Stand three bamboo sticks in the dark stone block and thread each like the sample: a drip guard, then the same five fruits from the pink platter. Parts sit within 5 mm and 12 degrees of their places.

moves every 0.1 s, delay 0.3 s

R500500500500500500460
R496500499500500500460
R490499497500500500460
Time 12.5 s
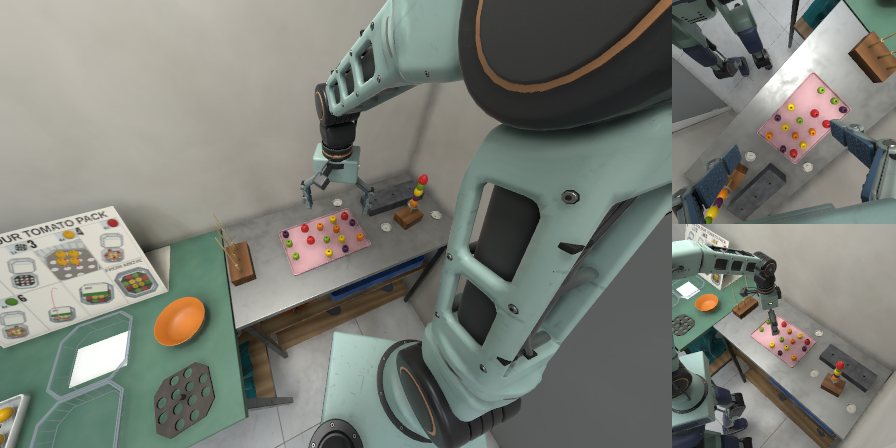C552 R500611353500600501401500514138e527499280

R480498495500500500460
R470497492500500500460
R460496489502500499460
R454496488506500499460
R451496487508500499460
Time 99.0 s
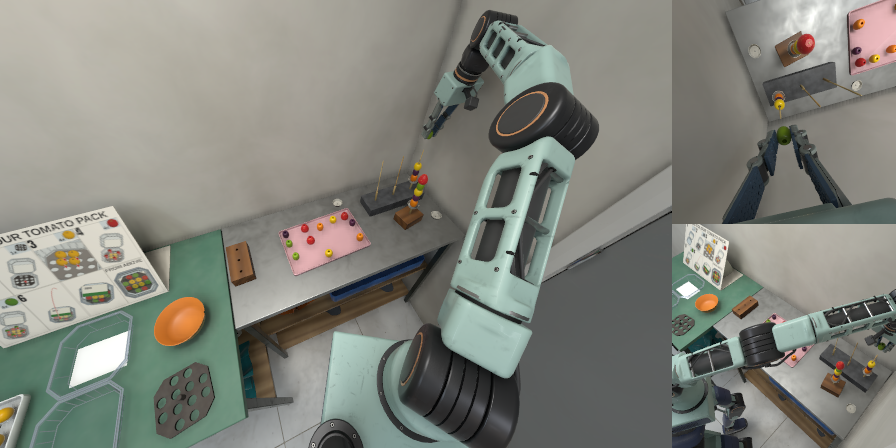C552 R580597427490596525407500463023e571539324

hold
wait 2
R500507501
R500515501
R500524501
R500528500
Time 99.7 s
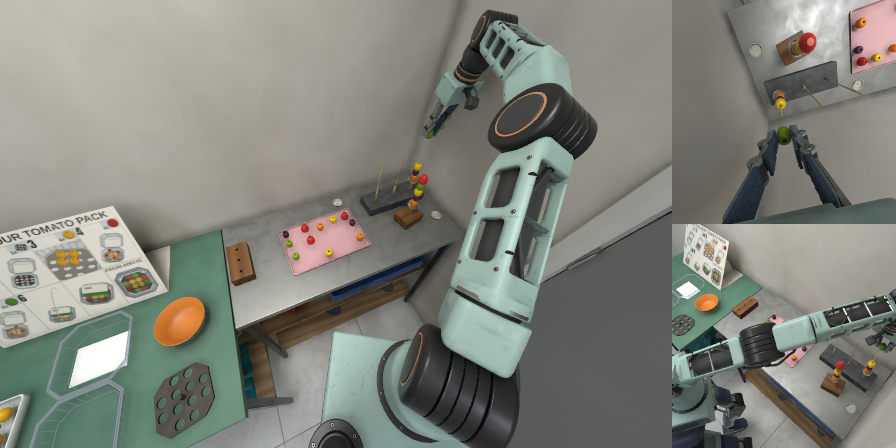C552 R581597428491596525407500463023e571539324

R500526500
R500523500
R500527500e508506500
R500533500
R500530500
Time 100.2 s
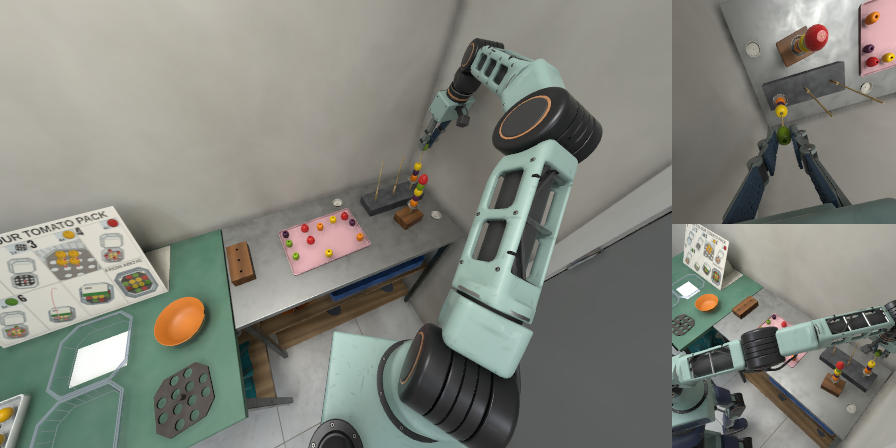C552 R580610428491596525407500463023e573540324

R500521500500500500512
R500510499
R500504500
hold
hold
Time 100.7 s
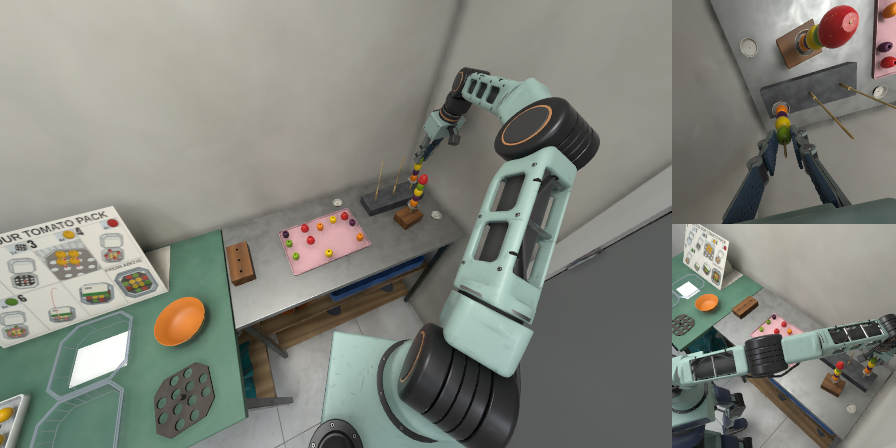C552 R581624428491596525407500463026e576544324

hold
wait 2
R500493500
R500483499
R499468498
R497457496500500500508
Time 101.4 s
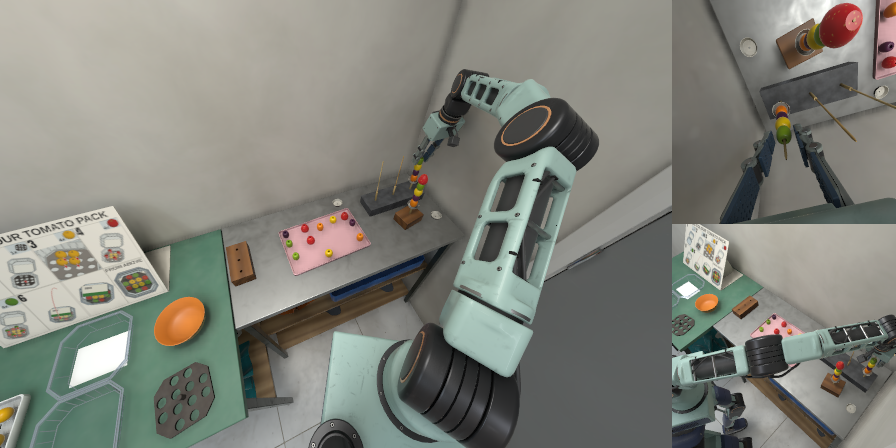C552 R581624428491596525407500463035e576544324

R491454487
R485459477
R477475469
R469491466
R462504466
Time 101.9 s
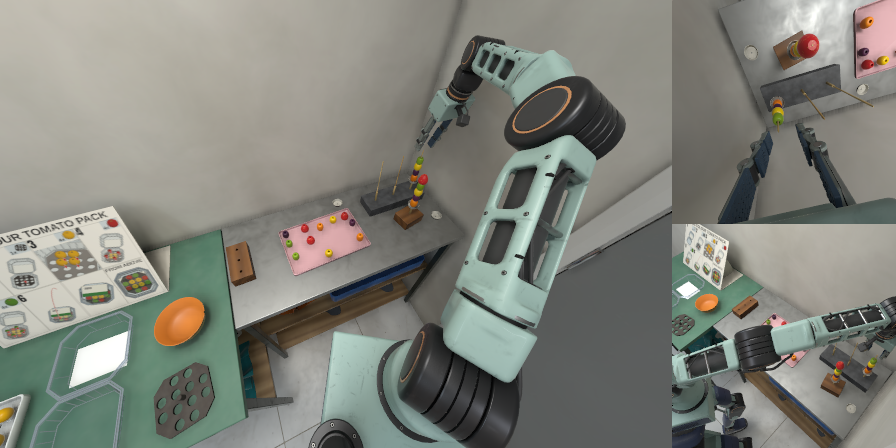C552 R578605424491596525407501463043e573536320

R457510468e489475476
R453515471
R453516473
R452517474
R453517475
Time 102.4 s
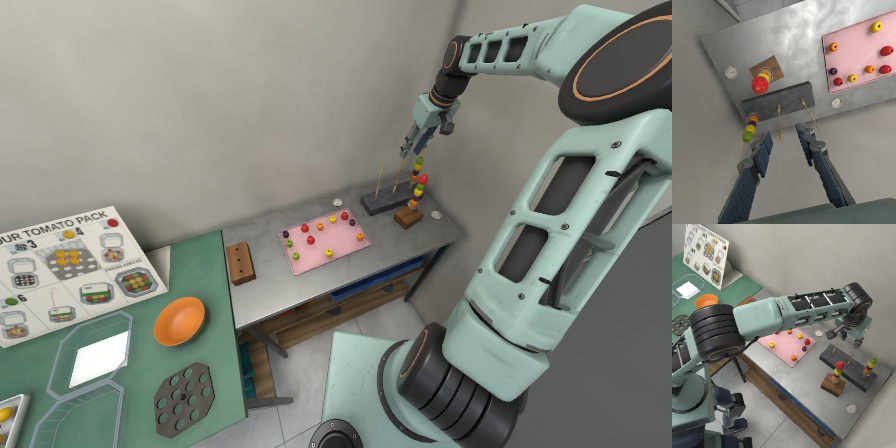C552 R558603407491596525407501463043e568517304

R453518475
R453519476
R452519476
R453519477
R452520477
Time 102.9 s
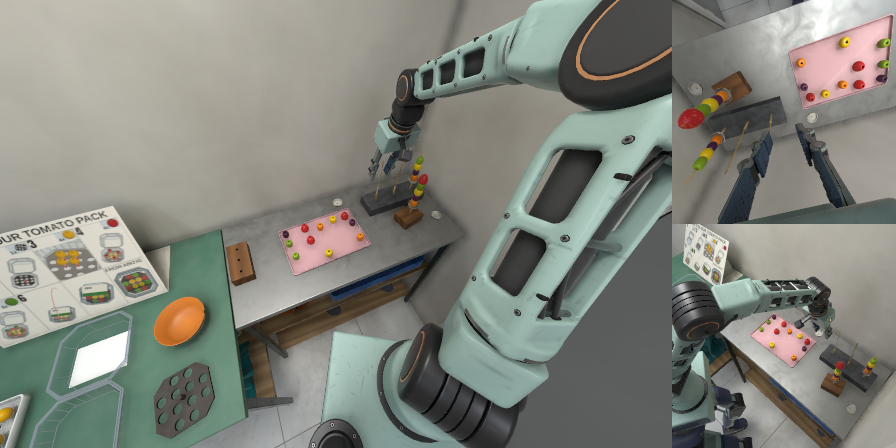C552 R533613393491596525407501463043e558509298

R453521477
R454522477
R454524477
R455526478
R456529479
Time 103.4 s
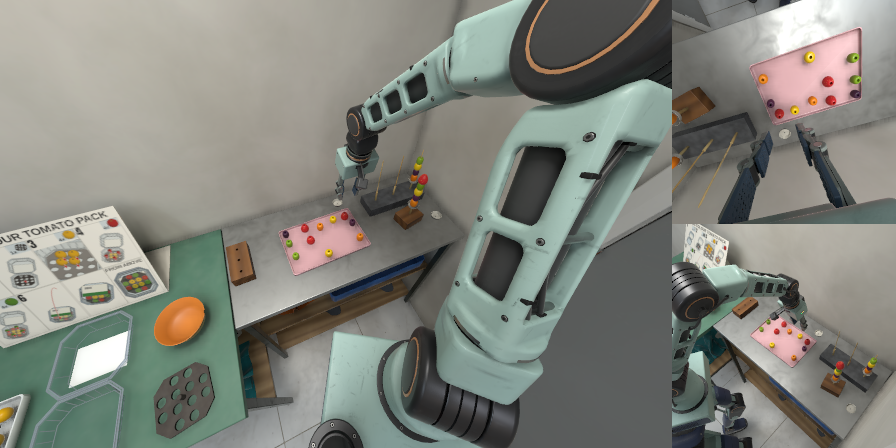C552 R507624381491596525407501463043e546507298

R460533480
R463537481
R471541485
R480541490e472518518
R490532495
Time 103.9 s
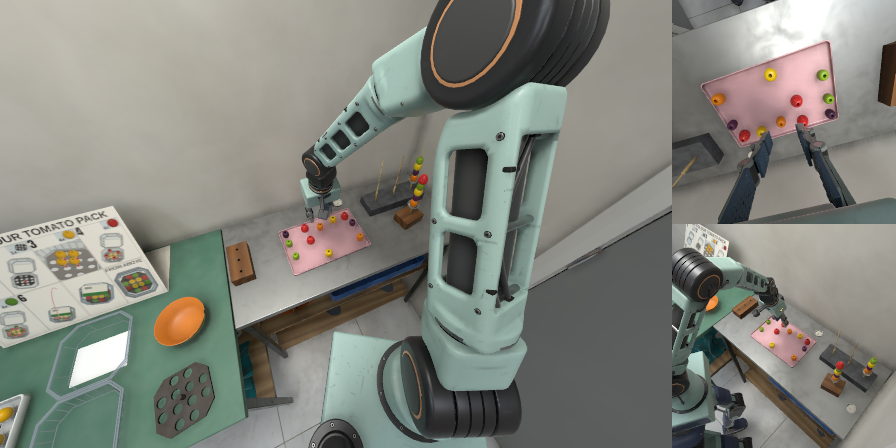C552 R483640369491596525407500463043e531510304

R497520499
R500509500
R500503500
hold
hold
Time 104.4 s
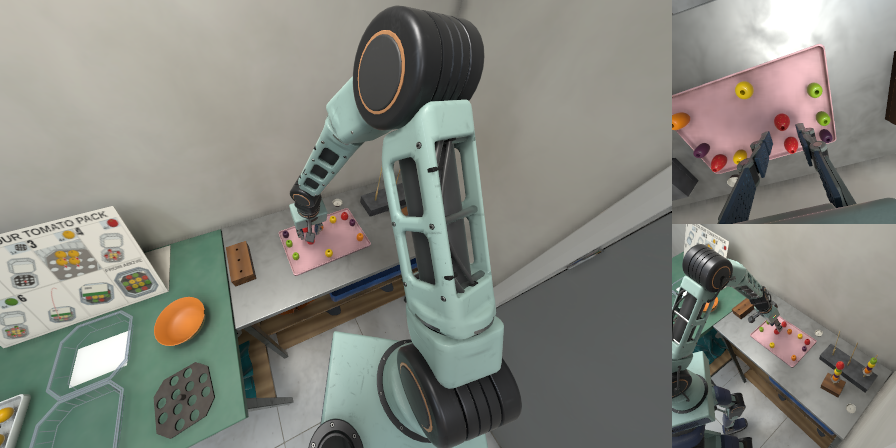C552 R476657366490596525407500463043e518518312

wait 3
R500504500
R500509500
R500516500
R500520500
R501518500
R500511500
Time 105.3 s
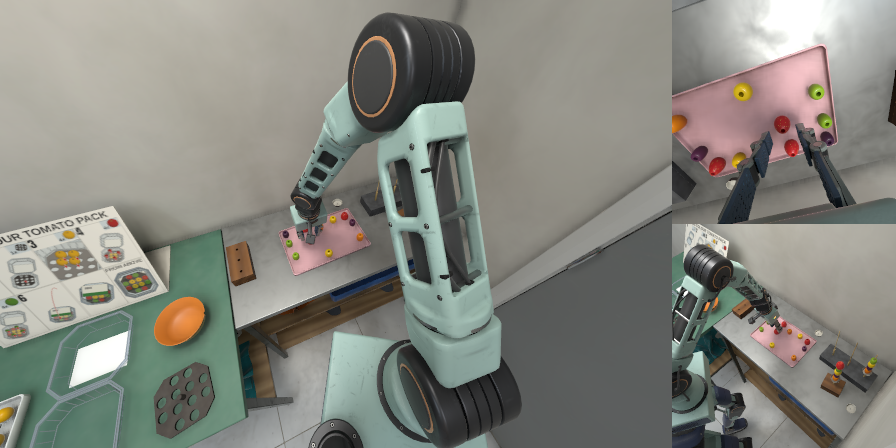C552 R476659366490596525407500463043e516519313

R500505500
hold
hold
R500500500500500500482
hold
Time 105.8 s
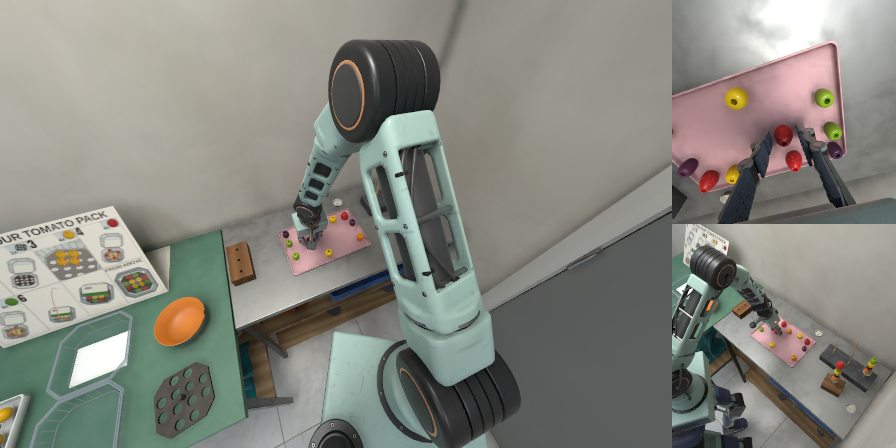C552 R476667366490596525407500463043e511523315

hold
hold
hold
hold
hold
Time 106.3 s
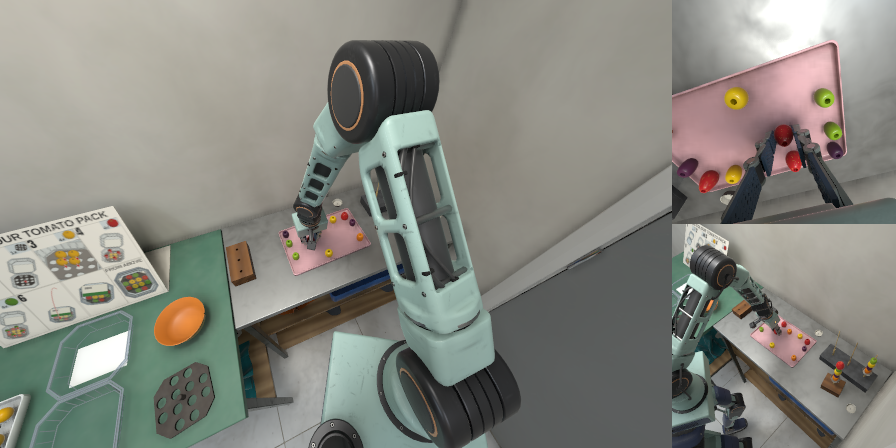C552 R476667366490596525407500463030e511523315

hold
R500493500
R501484500
R502474501
R504468502
R514464509
R527465516
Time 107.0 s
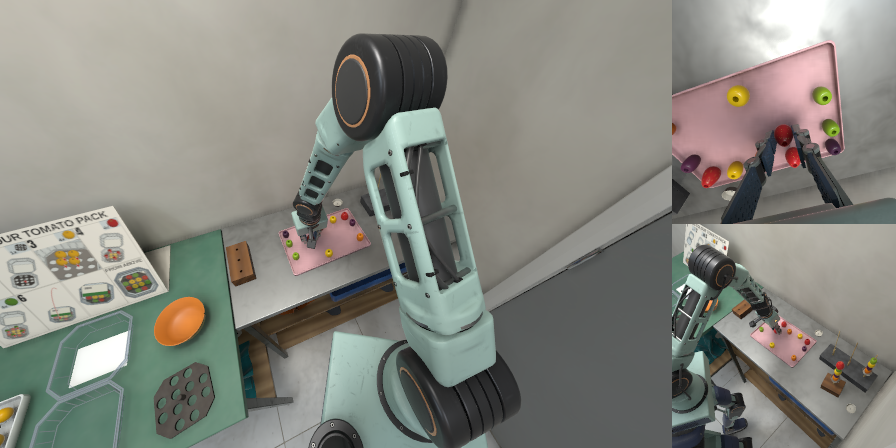C552 R476664366490596525407500463029e513521314

R536466521
R539469523
R541471524
R543472525
R543473526
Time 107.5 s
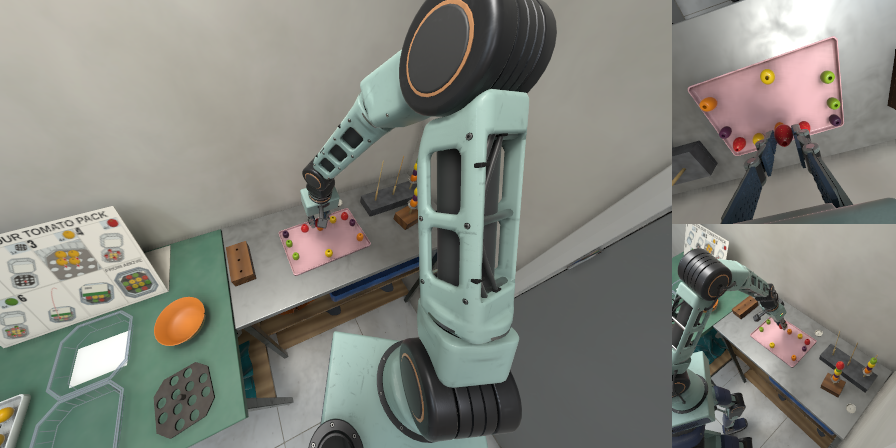C552 R486645372490596525407500463029e531513308

R543474526
R542475525e528502496
R543475525
R544475526
R543475526
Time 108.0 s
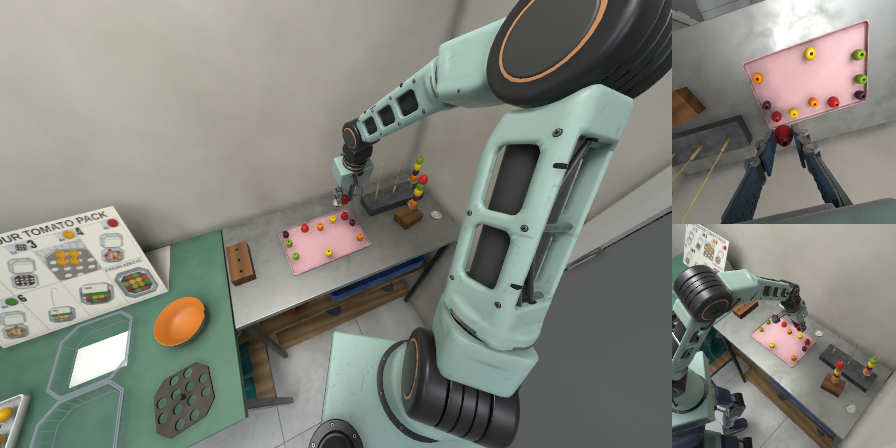C552 R509630385490596524407500463029e548511304

R543476525
R543476525
R543477526
R545477528
R545478528
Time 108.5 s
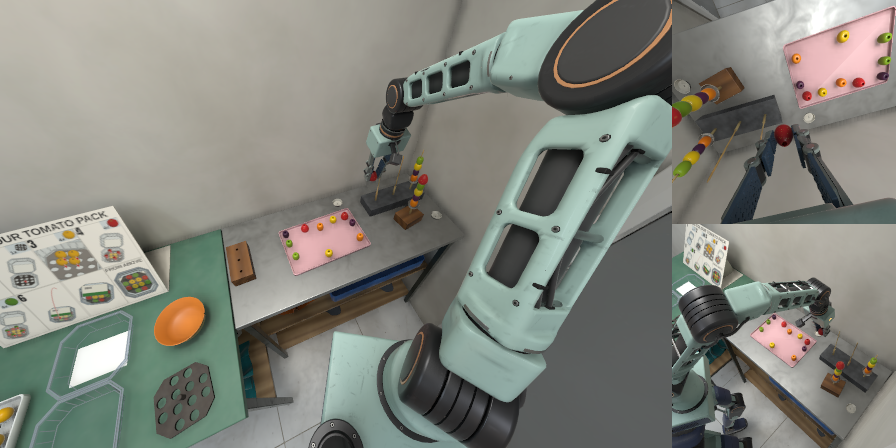C552 R533616398490597524407500463029e561513303

R544480527
R543482528
R544483529
R543486529
R538490527
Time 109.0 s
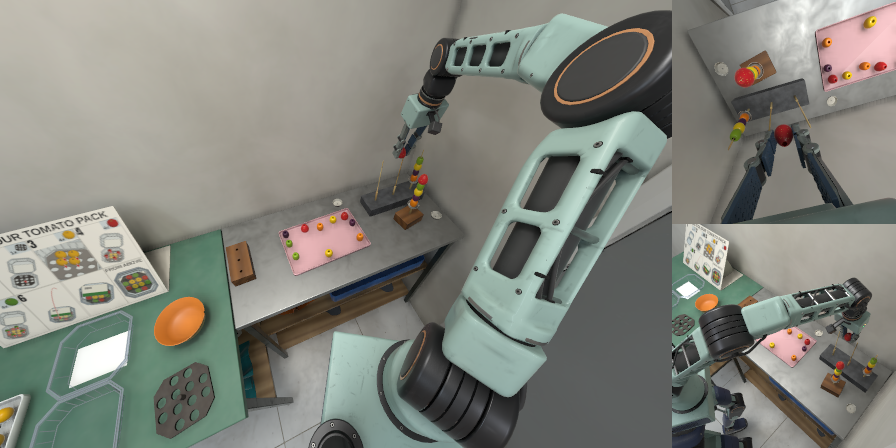C552 R557604413490597524407500463029e569521309

R528495521
R518499514
R508499507
hold
hold
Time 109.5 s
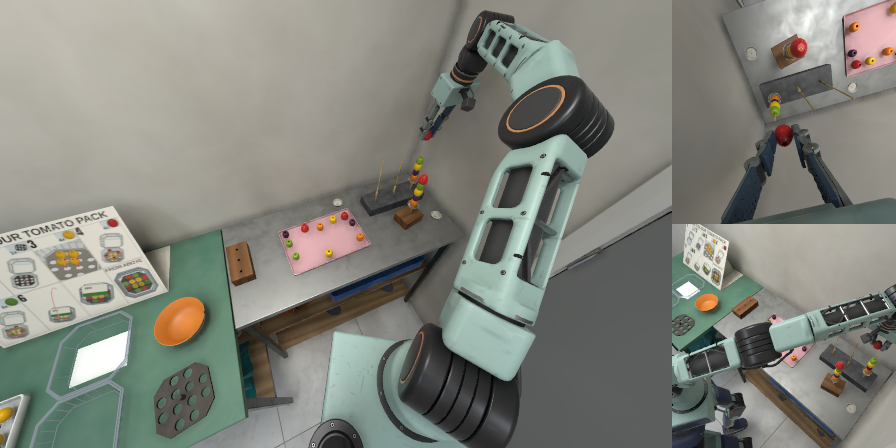C552 R578597426490597524407499463029e571538323

hold
hold
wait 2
R500505500
R500512500
R500521500
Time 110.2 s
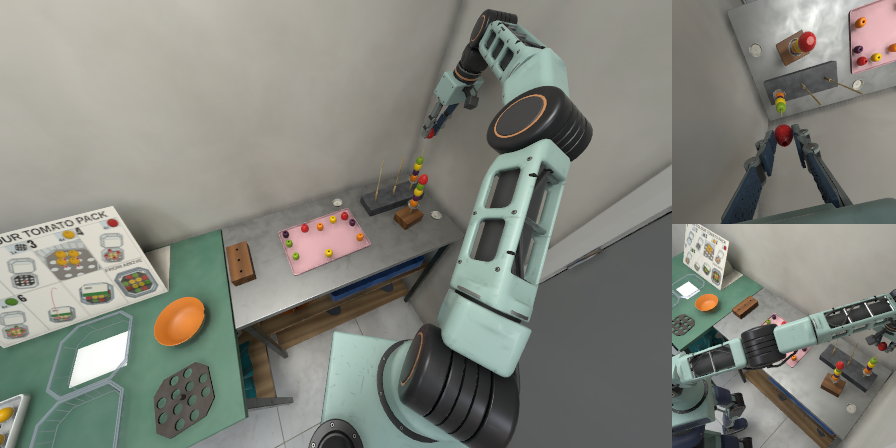C552 R580597428491596525407500463029e571540325

R500526500
R501524500
R501519500
R500519500
R500520500e507505499
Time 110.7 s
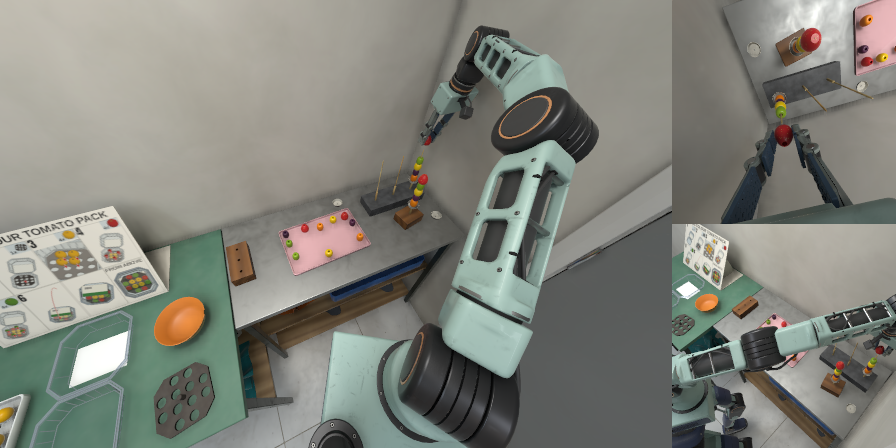C552 R580605428491596525407500463029e573541324

R500518500
R501513500500500500512
R500507500
R500502500
hold
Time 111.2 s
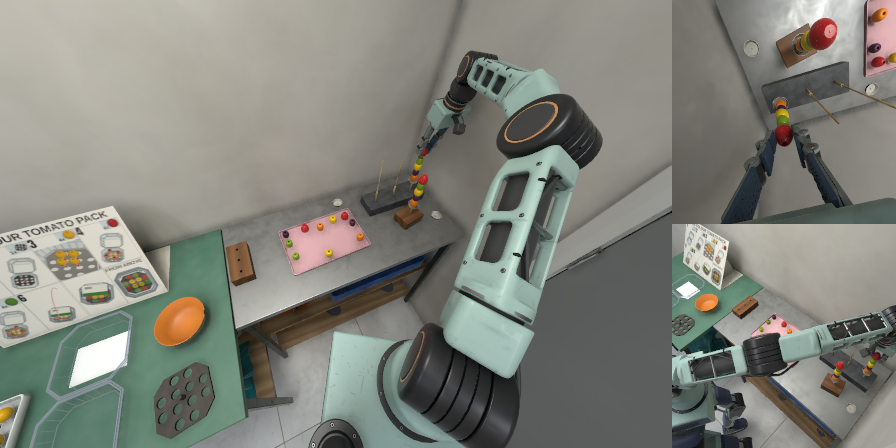C552 R580616428491596525407500463029e575543324

hold
hold
R500493500
R500485500
R500481498
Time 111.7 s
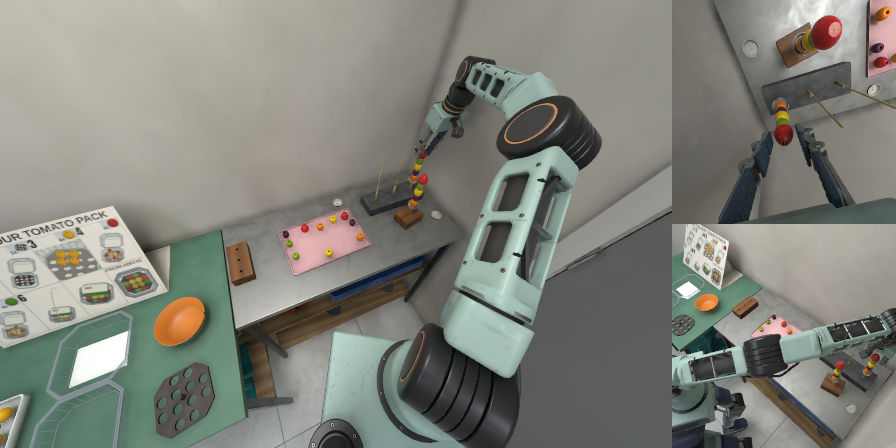C552 R581617428491596524407500463041e576543324

R501483496
R503491493500503500500
R505500490500506500500
R507507484500510500500
R509512479500512500500
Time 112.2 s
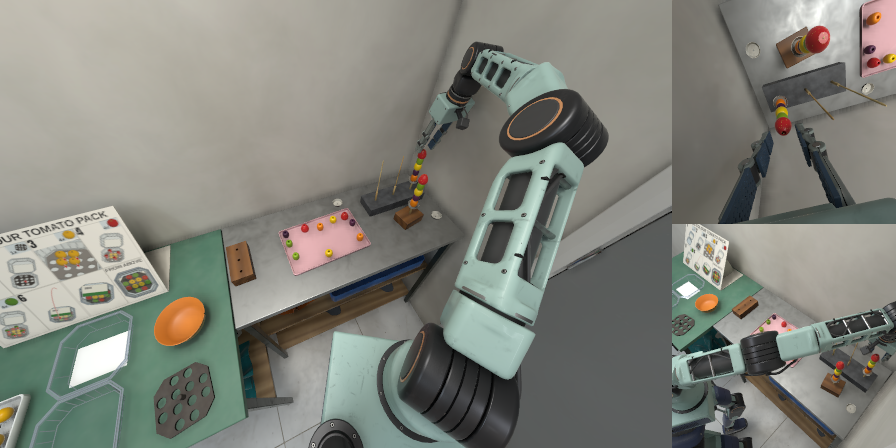C552 R581610427491596525407500464041e575541323

R510515478500512500500
R510516479500511500500
R510520480500511501500
R511523480500512501515
R510521485499511500500
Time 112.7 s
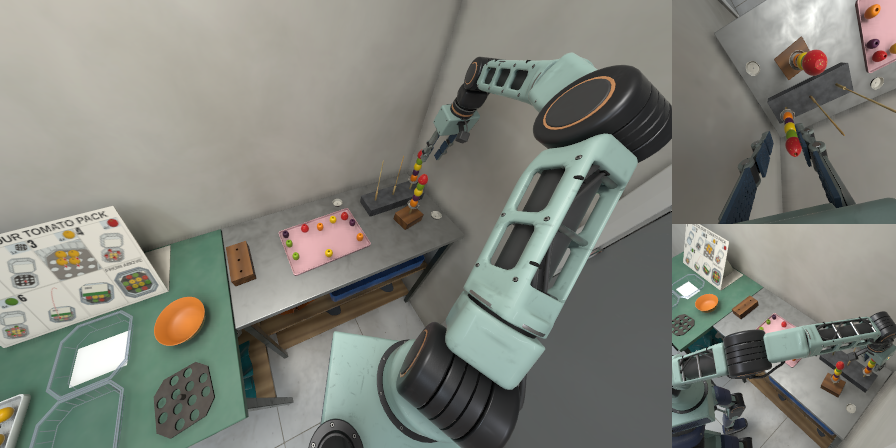C552 R585615418496596527402501482041e577531314

R507517490499509500500
R507521489500512500500
R511527487500516500500
R512530487500517500500
R512530488500516500500
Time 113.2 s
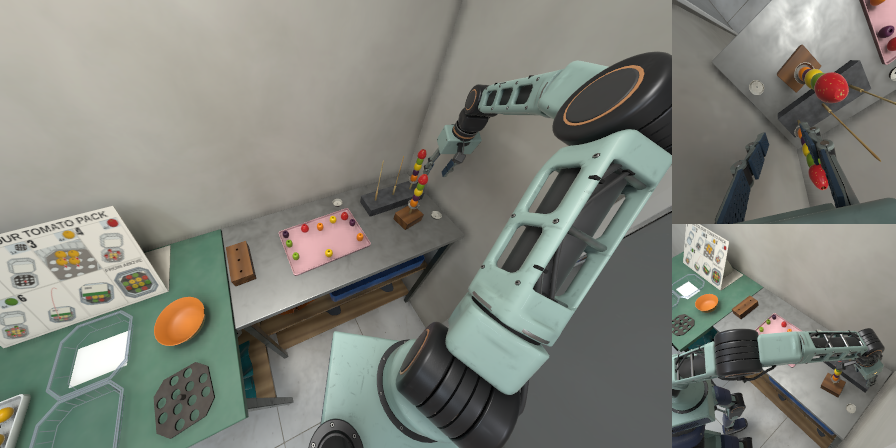C552 R590626409500596527400500503056e578527310

R510528490500515499500e499505506
R509526491500514499500e498506507
R509527491500516500500e494506510
R510527491500517500500
R508522493500515500500
